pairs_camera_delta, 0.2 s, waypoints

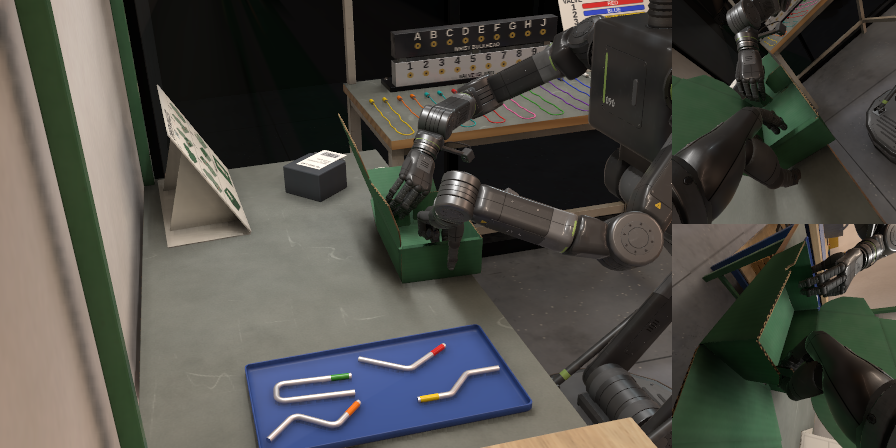R 146 -27 1743, -51 78 36, 3 44 -90, 0, tips 14 38 123, 21 50 126, 4 50 123, -12 48 121, -27 53 109. L 219 55 1534, 4 83 56, 13 55 -83, 67, tips 15 -9 124, 24 -91 125, 6 -92 125, -10 -40 66, -21 -39 59. Base. Camera 1646, -6 -90 -44

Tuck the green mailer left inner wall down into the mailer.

R: position x=+0 y=+0 z=+0 grip=+1 thumb thumb_x=+3 thumb_y=+29 thumb_z=-14 index index_x=-2 index_y=-16 index_z=-7 middle middle_x=+0 middle_y=-5 middle_z=-2 ring ring_x=+1 ring_y=-4 ring_z=-2 little little_x=+1 little_y=-1 little_z=+0 | L: position x=+0 y=+0 z=+0 grip=-13 thumb thumb_x=+0 thumb_y=-7 thumb_z=+0 index index_x=+0 index_y=+7 index_z=+0 middle middle_x=+0 middle_y=+8 middle_z=+0 ring ring_x=+0 ring_y=+0 ring_z=+0 little little_x=+0 little_y=+0 little_z=+0 | base forward=+1 left=+0 turn_left=+0.0
